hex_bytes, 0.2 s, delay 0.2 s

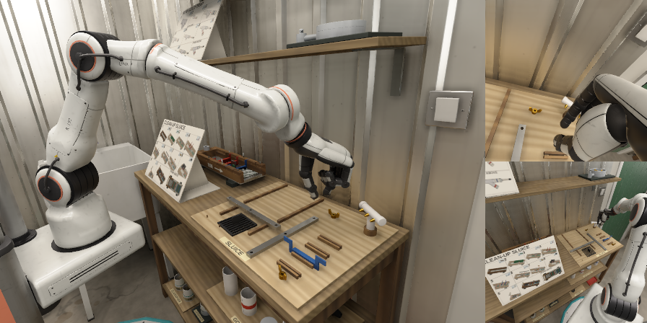R 187 330 665, 1 99 15, 97 -5 25, 3, tips 22 48 177, 22 85 178, 9 62 106, -14 57 94, -30 55 85. Base. Camera 483, -2 33 94, 100 7 0

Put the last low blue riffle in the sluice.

62E6B98628158206FCF93800800800800800800800800800800800800800800800800800800
